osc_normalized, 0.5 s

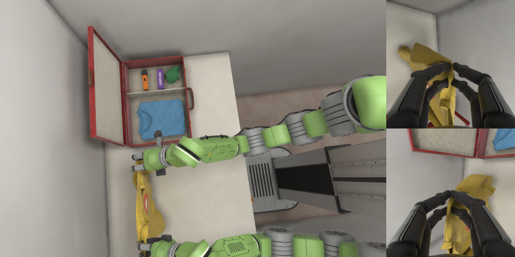R 705 -146 391, 72 0 -69, -69 -2 -72, 0, tips 19 -5 147, 18 5 147, -18 6 145, -18 -8 146. L 705 130 388, 72 -1 -69, 69 -2 72, 0, tips 18 9 145, 18 -7 144, -18 -8 144, -18 7 144. Base. Camera 515 -77 1257, -2 -19 -98, -99 12 -1

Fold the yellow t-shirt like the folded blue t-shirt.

[-0.293, -0.004, -0.253, -0.033, 0.111, 0.032, 1.00, 0.000, 0.000, 0.000, 0.000, 0.000, 0.000, 0.000, 0.000, 0.000, 0.000, 0.000, 0.000, -0.293, 0.000, -0.251, 0.039, 0.114, -0.046, 1.00, 0.000, 0.000, 0.000, 0.000, 0.000, 0.000, 0.000, 0.000, 0.000, 0.000, 0.000, 0.000, 0.000, 0.000, 0.000]
